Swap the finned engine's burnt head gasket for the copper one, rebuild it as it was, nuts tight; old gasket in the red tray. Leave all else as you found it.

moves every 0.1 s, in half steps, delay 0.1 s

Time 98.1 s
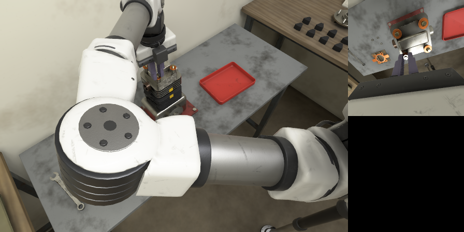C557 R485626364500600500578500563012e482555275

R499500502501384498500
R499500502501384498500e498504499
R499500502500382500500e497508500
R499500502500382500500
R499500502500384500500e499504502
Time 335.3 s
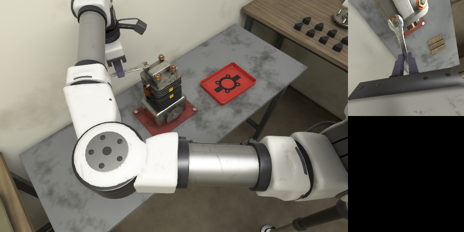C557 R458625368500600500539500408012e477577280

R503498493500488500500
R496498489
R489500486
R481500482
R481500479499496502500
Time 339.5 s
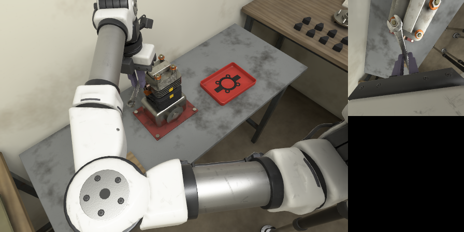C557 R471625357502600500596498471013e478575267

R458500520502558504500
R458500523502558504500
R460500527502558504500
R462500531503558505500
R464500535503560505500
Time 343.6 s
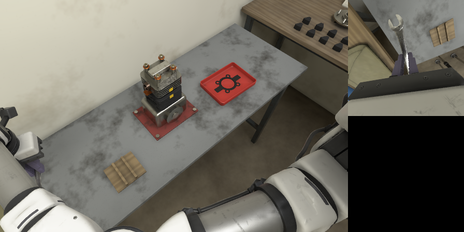C557 R410644301500600500590500544012e483585248

R499616502500458500500
R499616502500460500500
R500612500500466500500
R501596498500478500500
R501574498
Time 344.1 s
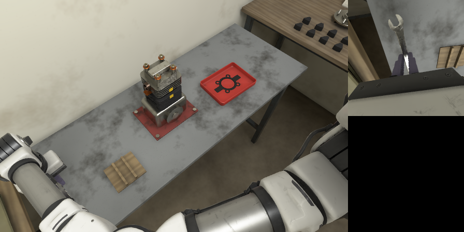C557 R410676301501600500567500574012e484603252

R500546500
R499528502
R500520500
R500518500500500500520
R498510499
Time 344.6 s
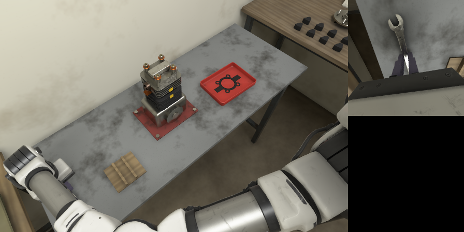C557 R410686301500600500566500575012e484607254

hold
hold
R501502498
hold
hold
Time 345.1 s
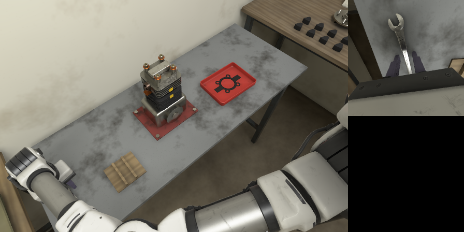C557 R410687301500600500566500575032e484607254

hold
R500478500
R500452500
R500420500502504501500
R502406501502508501500
R507394501500510500500
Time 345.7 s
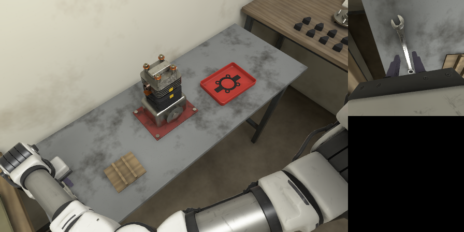C557 R410676301500600500567500574032e484600250

R516392500498512499540
R528396497500514500540
R539400496500514500540
R555408493501512498540e522462451
R566414494500512497540e525466450
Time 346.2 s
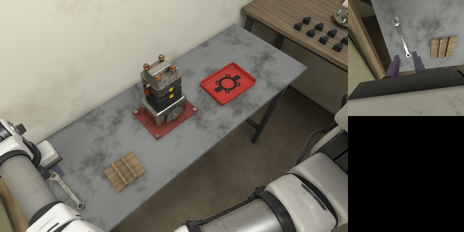C557 R416650300499600500575501567048e487587241

R574426491500512497540
R574436491498512499540
R560452492500510500500
R544466497501506498500
R524484499
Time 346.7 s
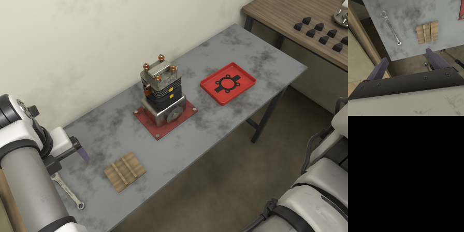C557 R432634298499600500580501560108e492581231

R508494499
hold
hold
hold
hold
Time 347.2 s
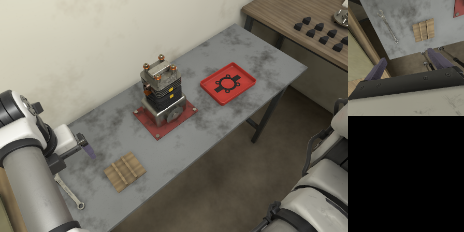C557 R434632298500600500581500559109e494580229

hold
hold
hold
hold
hold
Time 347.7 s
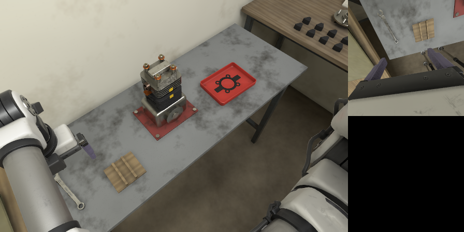C557 R434632298500600500581500559109e494580229

done
